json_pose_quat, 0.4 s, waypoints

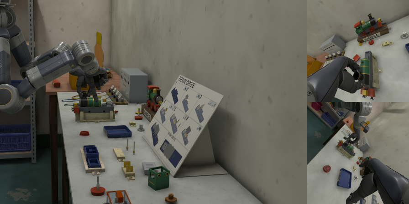R 471 -217 201, 30 14 -94, 21 96 21, 72, tips 15 -12 123, 15 106 124, 6 43 74, -10 40 67, -21 39 60. L 451 98 131, 0 1 -100, -86 -50 -1, 24, tips 15 -27 125, 24 -66 125, 7 -67 126, -10 -40 66, -21 -39 60. Base. Camera 269 -1730 517, 27 94 -22, 96 -27 5
{"right": {"position": [0.471, -0.217, 0.201], "rotation": [0.142, 0.119, 0.979, 0.090], "gripper": 0.072, "thumb": [0.015, -0.012, 0.123], "index": [0.015, 0.106, 0.124], "middle": [0.006, 0.043, 0.074], "ring": [-0.010, 0.040, 0.067], "little": [-0.021, 0.039, 0.060]}, "left": {"position": [0.451, 0.098, 0.131], "rotation": [0.003, -0.867, 0.499, 0.000], "gripper": 0.024, "thumb": [0.015, -0.027, 0.125], "index": [0.024, -0.066, 0.125], "middle": [0.007, -0.067, 0.126], "ring": [-0.010, -0.040, 0.066], "little": [-0.021, -0.039, 0.060]}, "base": [0.000, 0.000, 0.000]}

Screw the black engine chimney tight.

{"right": {"gripper": 0.071, "index": [0.016, 0.106, 0.124], "ring": [-0.010, 0.040, 0.066]}, "left": {"rotation": [-0.001, -0.851, 0.525, 0.003], "gripper": 0.013, "thumb": [0.015, -0.033, 0.125], "index": [0.024, -0.061, 0.125], "middle": [0.007, -0.061, 0.126], "little": [-0.021, -0.039, 0.059]}}
